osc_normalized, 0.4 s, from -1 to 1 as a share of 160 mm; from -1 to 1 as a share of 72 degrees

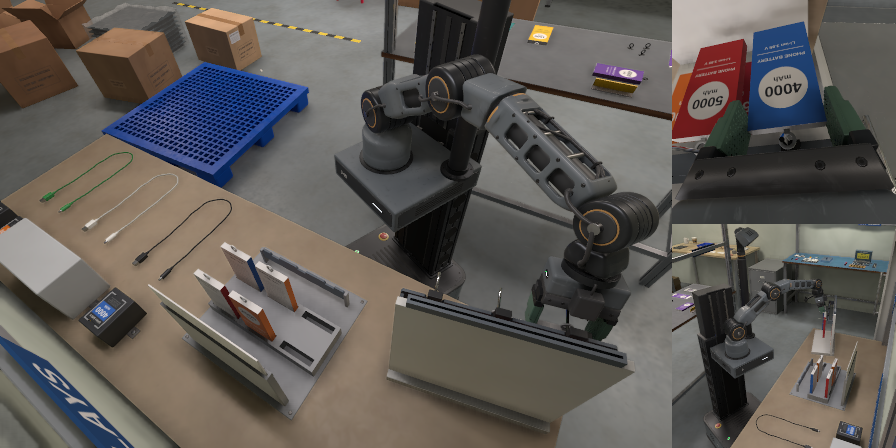R 200 628 220, 27 21 -94, -62 79 0, 77. Base. Camera 596 670 786, -29 -57 -77, -84 53 -7

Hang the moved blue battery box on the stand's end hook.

[0.027, 0.021, -0.011, 0.004, 0.000, 0.000, -0.61, 0.000, 0.000, 0.000]
